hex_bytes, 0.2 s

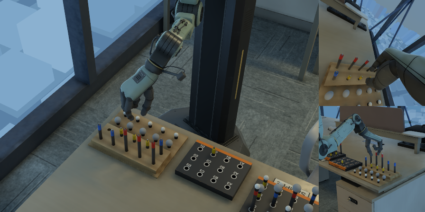R -71 1054 1088, -4 100 -3, -86 -5 -51, 14, tips 19 33 148, 21 79 150, 8 53 90, -13 48 80. Camera 1204, 0 68 73, 100 0 0

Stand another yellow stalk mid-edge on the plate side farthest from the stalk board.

6DB9169067E57E59CDE1C800800800800800800800800800800800800
